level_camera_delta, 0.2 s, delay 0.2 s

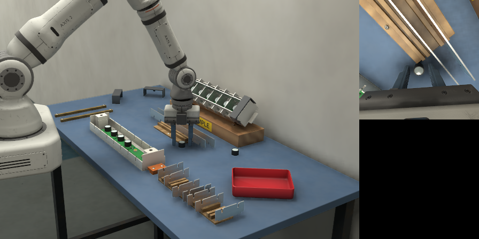R 10 653 1498, 0 100 0, 100 0 -5, 41. Base. Camera 670, 0 36 93, 100 0 0

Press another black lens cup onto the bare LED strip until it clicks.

R500502500500500500460 B500500500
